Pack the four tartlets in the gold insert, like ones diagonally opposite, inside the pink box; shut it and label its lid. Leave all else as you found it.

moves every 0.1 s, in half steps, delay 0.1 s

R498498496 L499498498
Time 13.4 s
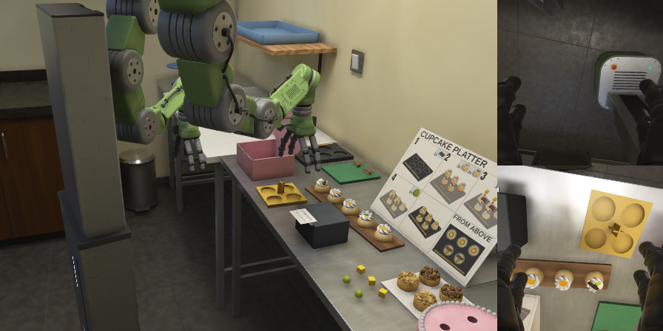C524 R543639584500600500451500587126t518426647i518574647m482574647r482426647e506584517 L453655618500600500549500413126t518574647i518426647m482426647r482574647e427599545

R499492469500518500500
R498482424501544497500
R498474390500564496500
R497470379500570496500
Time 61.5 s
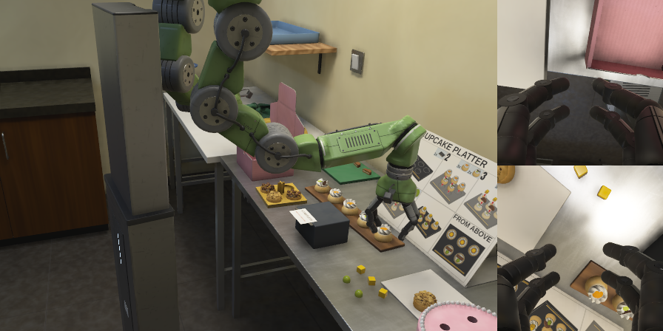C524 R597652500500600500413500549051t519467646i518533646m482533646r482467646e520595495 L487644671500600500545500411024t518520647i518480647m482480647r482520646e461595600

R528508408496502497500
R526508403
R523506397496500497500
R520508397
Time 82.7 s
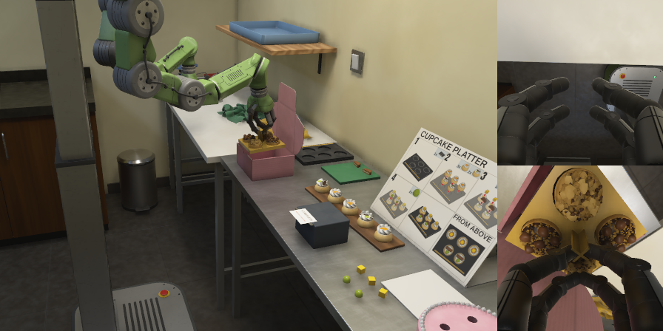C524 R519641659511597524409500542003t518491645i518510646m482504645r482495645e457588591 L439644742500600500534500406024t518520647i518480647m482480647r482520646e405594674

R515542503
R504550498
R498556496
R498558496
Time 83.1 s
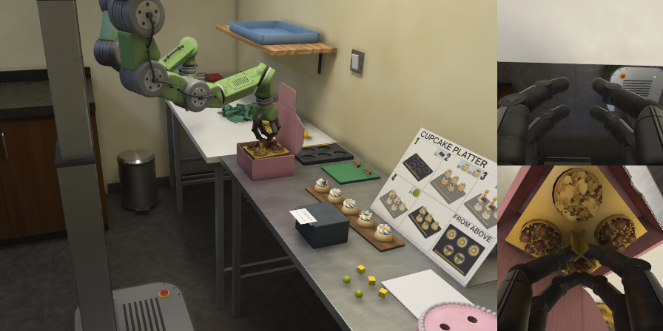C524 R521651660510597524409499541003t518491645i518510646m482504645r482495645e459591592 L439644742500600500534500406024t518520647i518480647m482480647r482520646e405594674

R498556496
R500548496
R499538498
R499528498
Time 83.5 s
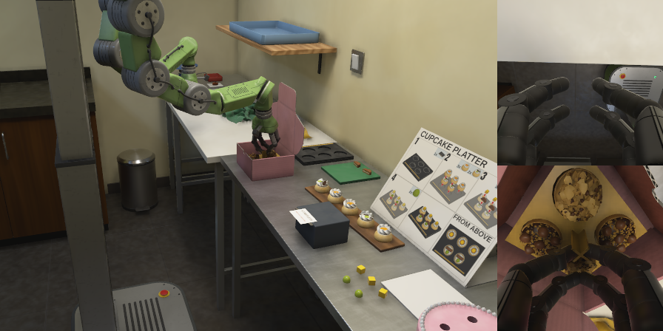C524 R522662660510597524409500541003t518491645i518510646m482504645r482495645e459593592 L439644742500600500534500406024t518520647i518480647m482480647r482520646e405594674

R498522496t500518491i500471483m500474483r500526484
R498512496t500506498i500489496m500490496r500510496
Rt500499500i500501500m500501500r500499500
hold
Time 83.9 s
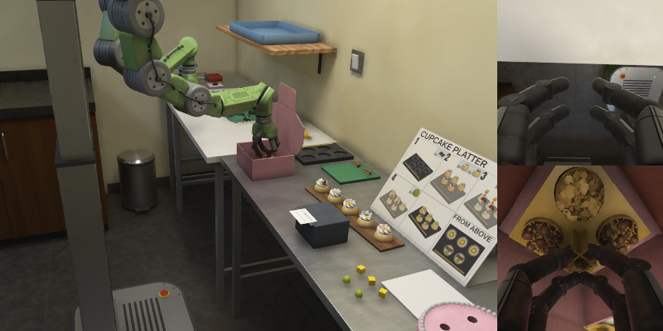C524 R522665660511597524409500541007t518489646i518512647m482506646r482493646e459594592 L439644742500600500534500406024t518520647i518480647m482480647r482520646e405594674

Rt500499499i500502499m500501499r500499499
Rt500499499i500502499m500501499r500499499
Rt500495500i500506500m500507500r500493500
Rt500490501i500509501m500512501r500490501
Ri500506501m500511501r500490501
Rt500497500r500494501
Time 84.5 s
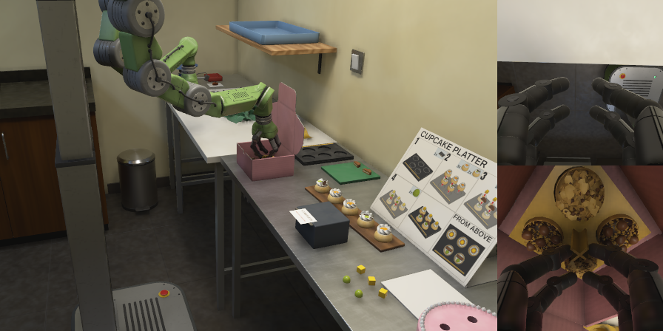C524 R522665660511597524409500541024t518479646i518520647m482516646r482483646e459594592 L439644742500600500534500406024t518520647i518480647m482480647r482520646e405594674

Rt500501500m500504501r500497501
hold
hold
hold
R498468496 L523502497507542496500
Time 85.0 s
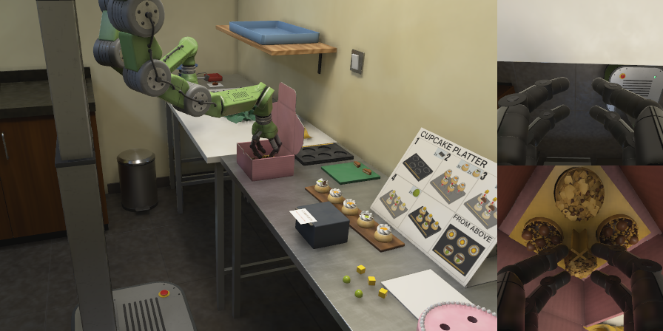C524 R522665660511597524409500541024t518480646i518520647m482520647r482480647e459594592 L439644742500600500534500406024t518520647i518480647m482480647r482520646e405594674

R497436495 L548508497514586493500
R500418491 L561510495518608491500
R501422484500498500500 L561508495518608491500
R509424470498490501500 L563504491519608490500
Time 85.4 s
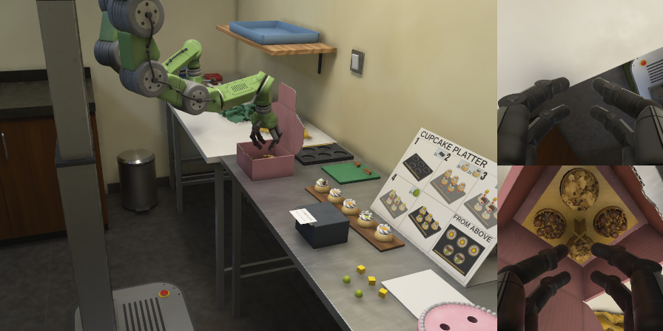C524 R522651659511596524409500541024t518480646i518520647m482520647r482480647e458591591 L450646742508599508468510406024t518520647i518480647m482480647r482520646e406599673

R517426455498480501500 L566502488519608490500
R527428436500470500500 L576494478519608490500
R531434422500464500500 L581484469518608491500
R536436418499462503500 L576476464518610491500
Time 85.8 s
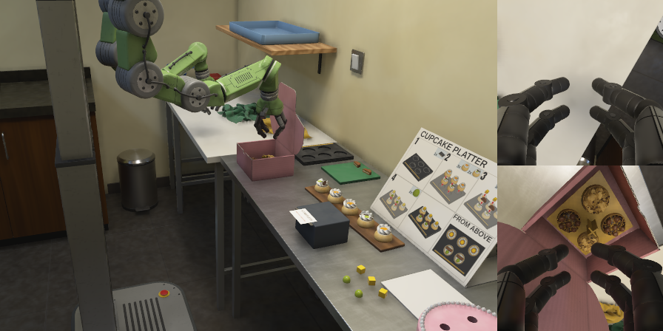C524 R526637647507596526403501524024t518480646i518520647m482520647r482480647e460588586 L466645739522597509413523456024t518520647i518480647m482480647r482520646e408601672

R535440420499462503500 L566474463518610491500
R536442431500462500500 L560474464518608491500
R539446441500462500500 L557472463518608491500
R553444451498462501500 L561470461518608491500
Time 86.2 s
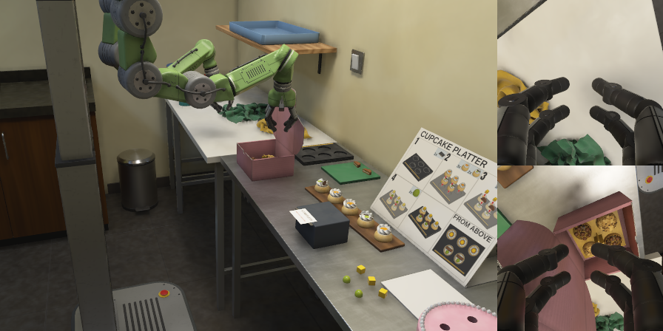C524 R534626633499596527400500497024t518480646i518520647m482520647r482480647e467582583 L480640731532595501410530531024t518520647i518480647m482480647r482520646e411601675

R569442459498460501500 L563468457518608491500
R580444476499460498500 L567464456518608491500
R578454493499462498500 L571460451518608491500
R550472501500476500500 L572456448518608491500
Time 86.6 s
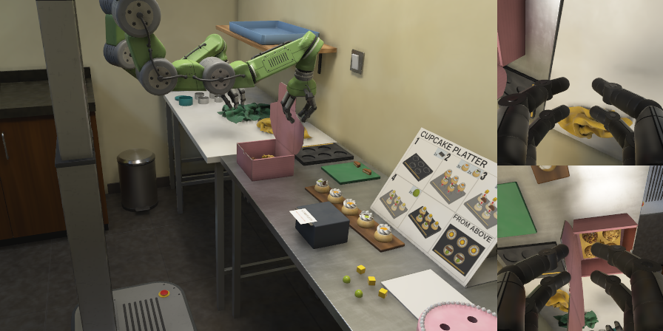C524 R549615628492596525405500470024t518480646i518520647m482520647r482480647e483570585 L494633722533594487460526588024t518520647i518480647m482480647r482520646e420598679

L573454446516608492500
R496496497 L570452445516608492500
L571452442518608491500
L571454442518608491500
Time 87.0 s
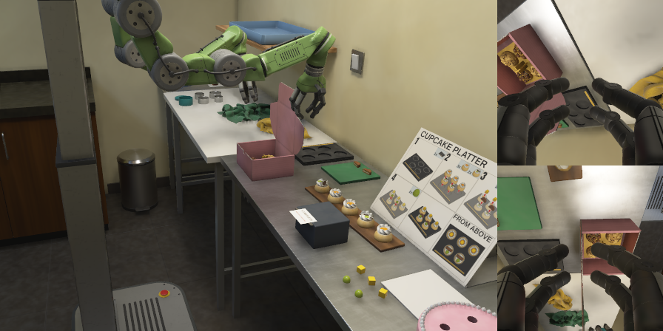C524 R551614628491596525406500466024t518480646i518520647m482520647r482480647e486568586 L509624711524594476535514593024t518520647i518480647m482480647r482520646e434590683

L576454442518608491500
L577452444518608491500
L570456445516600492500
L544470463511564494500
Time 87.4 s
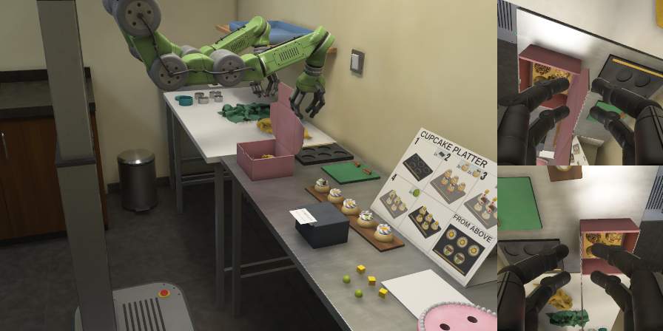C524 R551614629491596525406500466024t518480646i518520647m482520647r482480647e486568586 L524615699510596475590502544024t518520647i518480647m482480647r482520646e451578683

L512486485504526495500
L495496498
hold
L496498500500498500500
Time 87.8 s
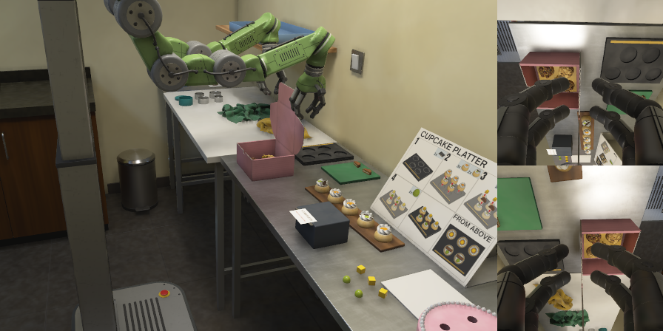C524 R551614628491596525406500466024t518480646i518520647m482520647r482480647e486568586 L526614698509597476594500533024t518520647i518480647m482480647r482520646e453577683

hold
R500502500
R500502500
hold
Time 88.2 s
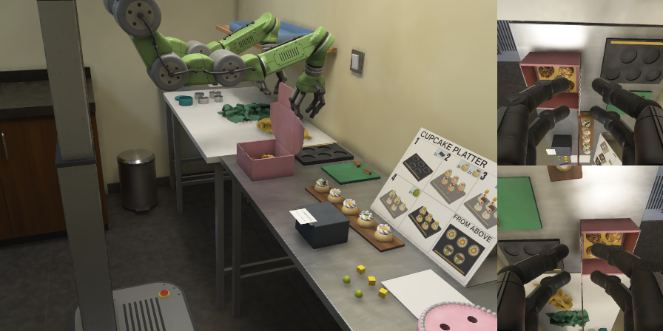C524 R551614629491596525406500466024t518480646i518520647m482520647r482480647e486568586 L527614698509597476594500534024t518520647i518480647m482480647r482520646e454577683

hold
hold
R494520506 L496520493
R494542510 L501540488
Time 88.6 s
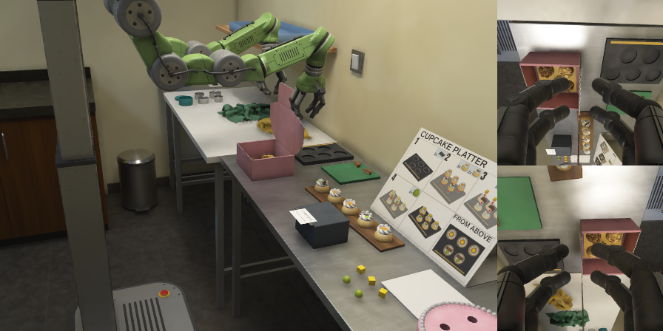C524 R551617629491596525406499466024t518480646i518520647m482520647r482480647e486569586 L526617697509597476594500534024t518520647i518480647m482480647r482520646e453578682

R492552511 L501552486
R494546510 L504548486
R494546510 L501546486
R493542508 L501540488
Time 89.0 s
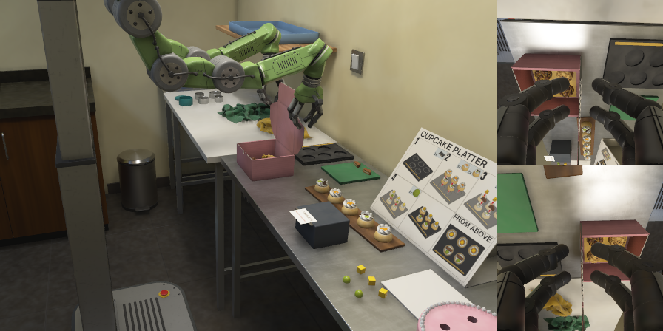C524 R550627632490596524406499466024t518480646i518520647m482520647r482480647e485574587 L528627694508597476594500533024t518520647i518480647m482480647r482520646e452583681

R494524506 L498524492
R495508503
hold
Rt500502501i500497500m500496500r500503500 Lt500496499i500503500m500503500r500498500
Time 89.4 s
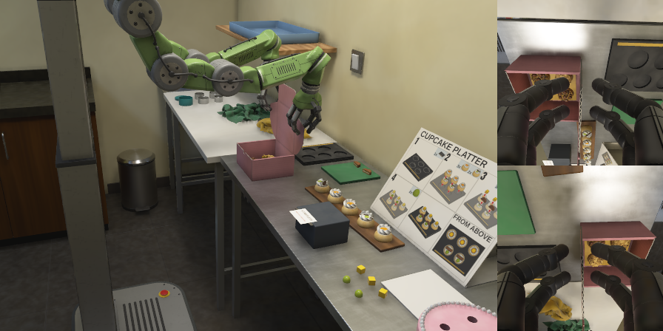C524 R550629633491596525406500466024t518480646i518520647m482520647r482480647e484576587 L528629694509597476594500534024t518520647i518480647m482480647r482520646e452584680

Rt500504501i500495500m500494500r500505500 Lt500494499i500505500m500505500r500495500
Rt500505500i500495500r500505500 Lt500494500i500505500m500505500
Rt500506500i500495500m500494500r500505500 Lt500496500i500505500m500505500r500495500
Rt500506500i500495500m500494500r500505500 Lt500496500i500505500m500505500r500495500
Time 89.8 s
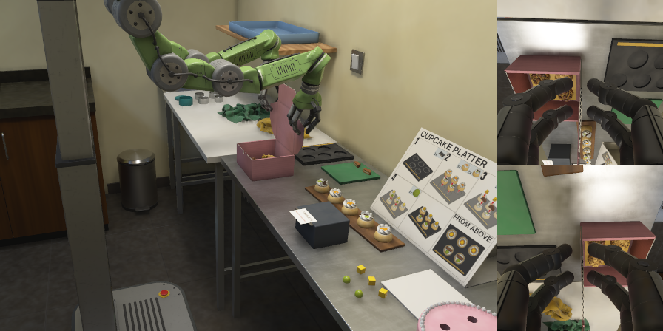C524 R550629633491596525406500466011t518487647i518514647m482513647r482486647e484576587 L528629694509597476594500534011t518513646i518486647m482486647r482514646e452584680

Rt500506500i500495500m500494500r500506500 Lt500495500i500505500m500505500r500495500
Rt500506500i500495500m500494500r500506500 Li500505500m500505500r500495500
Rt500506500i500495500m500494500r500506500 Lt500495500i500505500m500505500r500495500
Ri500495500r500505500 Lt500495500i500505500m500505500r500495500
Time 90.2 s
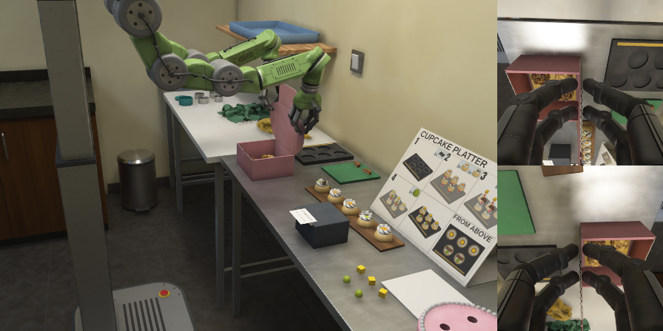C524 R550629633491596525406500466000t518493647i518509647m482508648r482492647e484576587 L528629694509597476594500534002t518508647i518491647m482491647r482509647e452584680

Rt501502499i500498499m500496498r500502499 Li500505500m500505500r500495500
Rt501510495i500486493m500484492r500513493 Lt500493496i500512494m500511494r500489494
Rt500518490i500475486m500473484r500524485 Lt500485491i500523486m500522487r500478487
Rt500523486i500469480m500467478r500531480 Lt500479487i500531479m500529480r500469480
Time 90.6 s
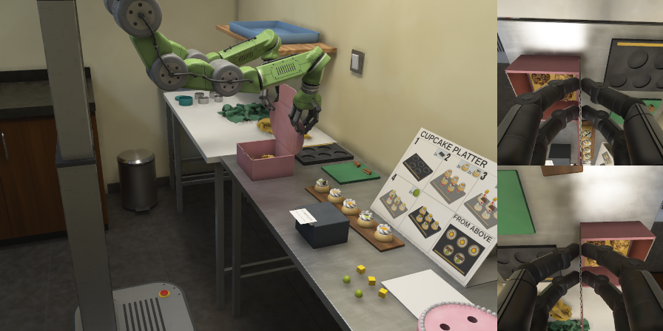C524 R550629633491596525406500466000t518495646i518507646m482506647r482494646e484576587 L528629694509597476594500534000t518506646i518494646m482495646r482507646e452584680

Rt500522487i500470481m500468479r500530481 Li500529481m500528482r500470481
Rt500521487
Lr500471482
hold
L497498499
hold
R498498496
R495496496
hold
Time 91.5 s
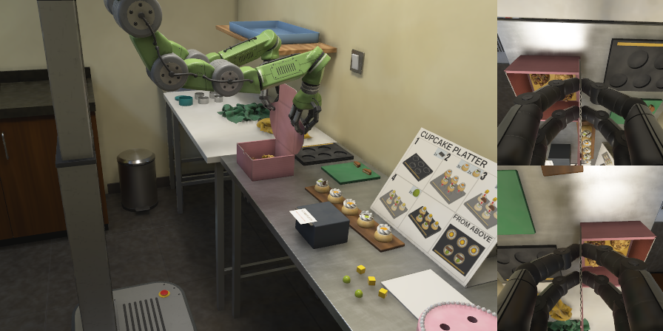C524 R550629633491596525406500466000t518495646i518507646m482506647r482495646e484576587 L528629694509597476594500534000t518506646i518494646m482495645r482507646e452584680

hold
hold
R494498497500512500500 L492498497500488500500
R488498495500524500500 L488498495500474500500
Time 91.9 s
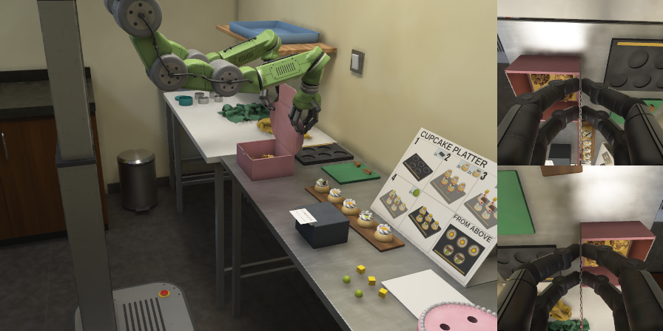C524 R550629633491596525406500467000t518495646i518507646m482506647r482495646e483576587 L528629694509597476594500534000t518506646i518494646m482495645r482507646e451585680

R480498492500540500500 L479498491500458500500
R474496493499552498500 L475496486500448500500
R469496496500560500500 L473498483500440500500
R470496500500564500500 L476498481500438500500
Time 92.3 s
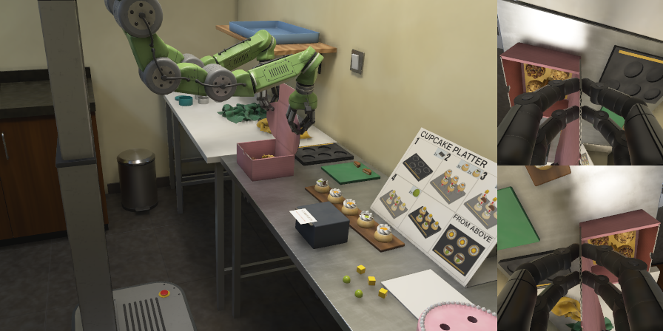C524 R546629632499597526400500496000t518495646i518507646m482506647r482495646e475581584 L524629692516597480579500561000t518506646i518494646m482495645r482506646e444590676

R472498503500564500500 L480500479500436500500
R472500506500564500500e459522495 L483500477500436500500
R470502507504564498500e454526495 L482502474500436496500
R466502509505564493500 L480502470500436491500
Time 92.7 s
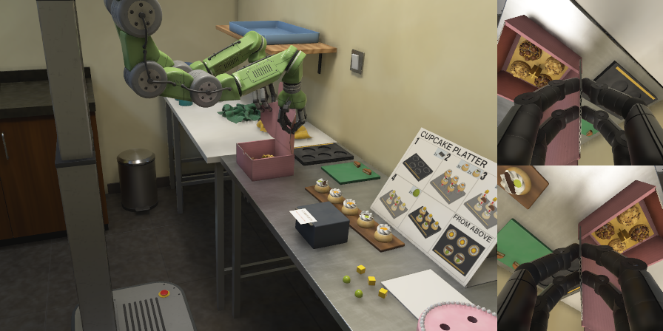C524 R541629633511597524409500541000t518495646i518507646m482506647r482495646e465585583 L521629688524597489544499590000t518506646i518494646m482494646r482506646e436596670

R462504509508562489500r500528482 L476504467501438486500
R457506509510560485500 L473506467501440481500
R456512507515558481500 L472512465501444477500
R456516507517556477500 L472516465501446472500
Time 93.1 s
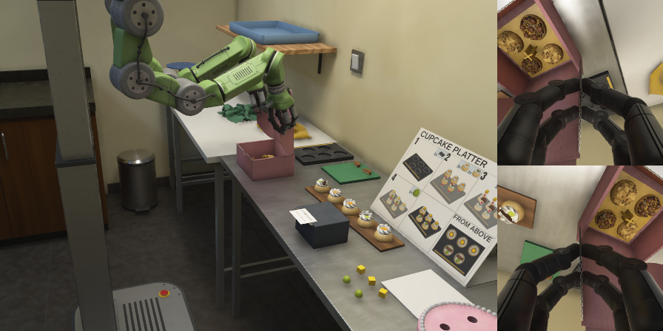C524 R533631635532593521438504579000t518495646i518507646m482507647r482495646e451591579 L516631681538593505498496600000t518506646i518494646m482494646r482506646e423602663

R456522507520550474500 L471522466501450468500
R458524506522544473500 L472526469499456464500
R463526504522534473500 L473528474501468463500
R468526499521522471500 L474528480504478464500
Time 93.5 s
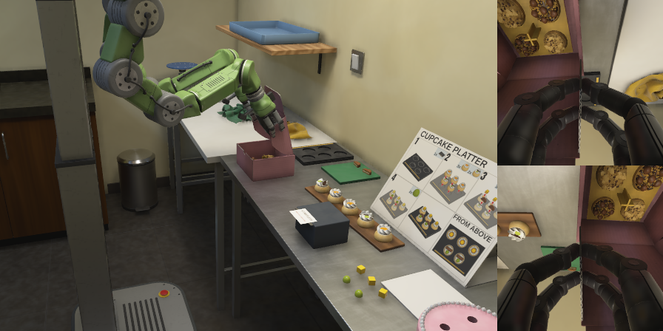C524 R526635636552583519464501593000t518495646i518507646m482506647r482495646e437598571 L512634676552583518469499595000t518506646i518494646m482494646r482506646e404608658

R472526494515510469500 L473528487507490467500
R475526491511500469500 L475528491511500469500
R478526489507494471500 L477528494513506473500
R483524489505492475500 L480526497512508476500
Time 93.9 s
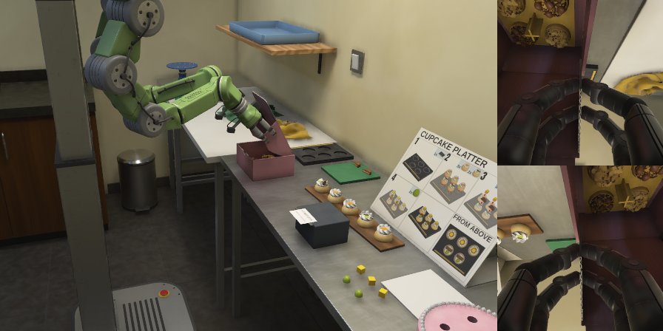C524 R521640635570567525468498595000t518495646i518507646m482506647r482495646e427602561 L507640673569567526464501593000t518506646i518494646m482494646r482506646e387610657

R485522490504494478500 L483524498511508478500
R486520491504496478500 L486522499512506480500
R489520492504496478500 L486522499510504481500
R490520494505496479500 L488522499510502481500
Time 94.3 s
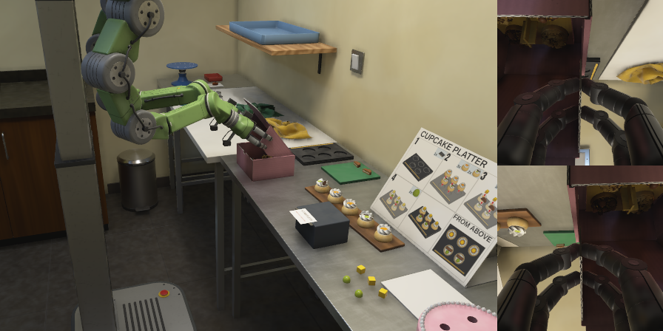C524 R519644634578556528465501594000t518495646i518507646m482506647r482495646e422604555 L505644673578556528468498595000t518506646i518494646m482494646r482506646e378610657

R491520496505498484500 L490520498507502483500
R491516496504500486500t500516491i501477487m501475485r501522487 L492518497506500486500t500485492i500522488m500522488r500478488
R495508498504500491500t500506497i500492496m500491496r500508496 L493512499504500491500t500495498i500508497m500508497r500492497
Rt500499500i500501500m500501500r500499500 Lt500501500i500499500m500499500r500501500
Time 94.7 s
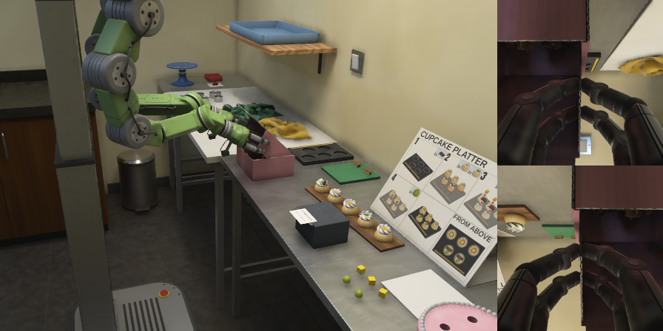C524 R517648633583546531464503593000t518495646i518507646m482507647r482494646e421605552 L503647673584545529468497595000t518506646i518494646m482494646r482507646e374610658

Rt500499500m500501500 L498502501t500501500
Rt500499500i500501500m500501500r500499500 Lt500502499i500499499m500499499r500501499
Rt500498500i500502500m500502500r500498500 Lt500502499i500499499m500498499r500502499
Rt500494500i500505500m500505500r500495500 Lt500506500i500495500m500494500r500505500
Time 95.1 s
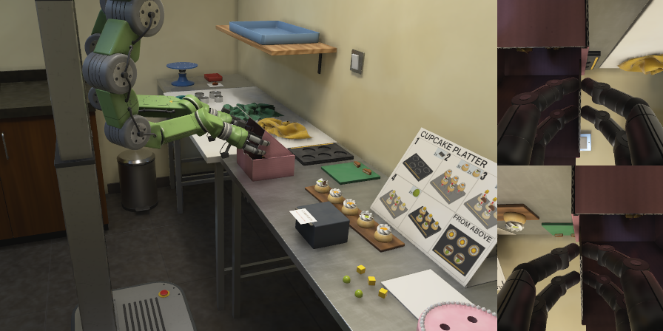C524 R517647633583546531464502593001t518492647i518510646m482509647r482492646e421605552 L503648673584545529468497595002t518509645i518491646m482491646r482509646e374610658

Rt500488500i500511500m500511499r500489500 Lt500511501i500488500m500487500r500511500
Ri500509500r500489500 Lm500490501r500510501
Li500493501
Li500498501
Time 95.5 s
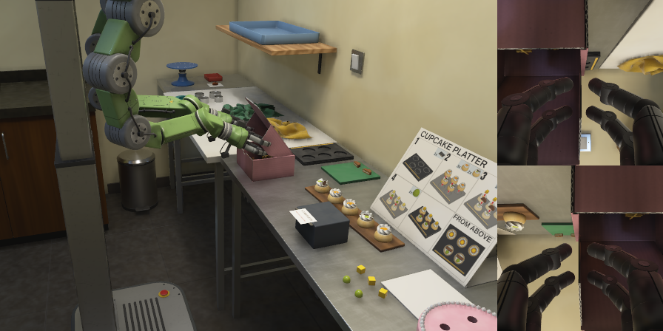C524 R517647633583546531464502593021t518481647i518519646m482519646r482482646e421605552 L503648673584545529468497595022t518519646i518481646m482481646r482518646e374610658

R499500498
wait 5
R498500501
hold
R500500500
hold
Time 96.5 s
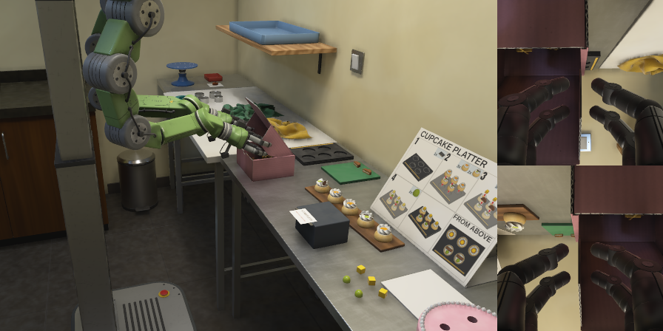C524 R518648633583546531464502593023t518480647i518520646m482520646r482480646e421605552 L503648673584545529468497595024t518519646i518480647m482480647r482520647e374610658

hold
R468492487496502514500 L468494490493498517500
R438484476493504529500t500503500i500498500m500498500r500502500 L438488481484496533500
R424474472490504537500t500505500i500496500m500496500r500504500 L429478481479496543500
R429464477488504538500i500496500m500496500r500504500 L438472494480496544500
